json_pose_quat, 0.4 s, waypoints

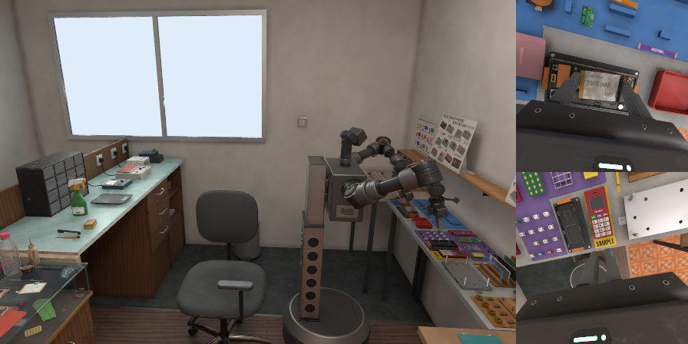R 476 -299 1014, 25 0 -97, 0 -100 -1, 13. L 541 237 901, 38 -1 -93, -2 -100 0, 74. Base. Camera -318 -1877 1754, -7 96 -29, 100 7 0
{"right": {"position": [0.476, -0.299, 1.014], "rotation": [0.002, -0.992, 0.003, -0.128], "gripper": 0.013}, "left": {"position": [0.541, 0.237, 0.901], "rotation": [0.003, 0.981, -0.008, 0.193], "gripper": 0.074}, "base": [0.000, 0.000, 0.000]}

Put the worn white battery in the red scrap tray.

{"right": {"position": [0.476, -0.300, 1.014]}, "left": {"position": [0.541, 0.237, 0.896], "rotation": [0.002, 0.982, -0.004, 0.190]}}
